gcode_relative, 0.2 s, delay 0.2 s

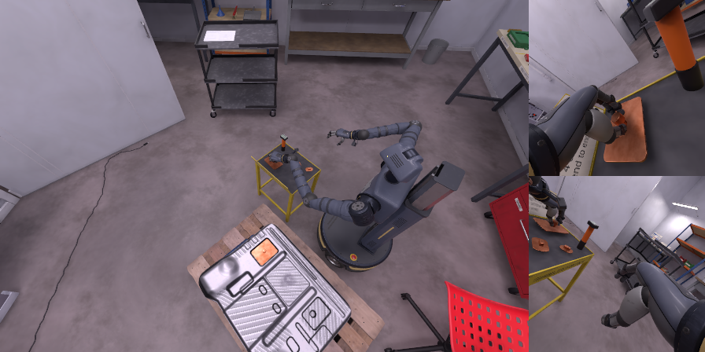R 503 -302 654, 40 10 -91, 90 15 41, 78, tips 15 0 124, 23 93 126, 6 93 125, -10 40 66, -22 39 60. L 769 79 562, 33 4 -94, -94 -10 -34, 16, tips 15 -28 124, 24 -58 126, 6 -60 125, -10 -40 61, -21 -40 55. Base. Camera 121 878 1902, 38 -40 -84, -75 -66 -2

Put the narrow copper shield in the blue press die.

T1 G91 G1 X0.0 Y0.0 Z0.0 A0.0 B0.0 C0.0 S77.7
T2 G91 G1 X-20.1 Y19.2 Z38.4 A0.1 B-0.6 C2.5 S0.7
T2 M100 (ring) 0.1 -0.9 -1.4
T2 M100 (little) -0.3 -0.9 -1.3
